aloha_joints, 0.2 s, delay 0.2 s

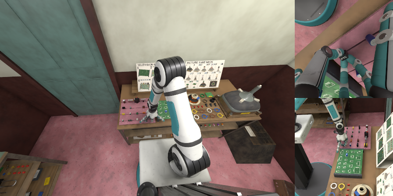R joints -16 42 126 0 12 16, 435 108 35, 0 0 -100, 100 -2 0, 10, tips 0 -13 146, 108 -35 134, 8 11 146, -7 11 147, -111 -36 131. Torso joints 671. Base. Camera 17 182 909, 61 -5 -79, -8 -100 0
[-0.278, 0.734, 2.195, 0.008, 0.212, 0.288, 0.07, 0.000, -0.013, 0.146, 0.108, -0.035, 0.134, 0.008, 0.011, 0.146, -0.007, 0.011, 0.147, -0.111, -0.036, 0.131, 0.671, 0.000, 0.000, 0.000]

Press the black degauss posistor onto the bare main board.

[-0.277, 0.719, 2.199, 0.008, 0.223, 0.287, 0.00, 0.000, 0.012, 0.129, 0.102, -0.033, 0.139, -0.004, -0.006, 0.132, 0.006, -0.008, 0.132, -0.101, -0.033, 0.139, 0.671, 0.000, 0.000, 0.000]
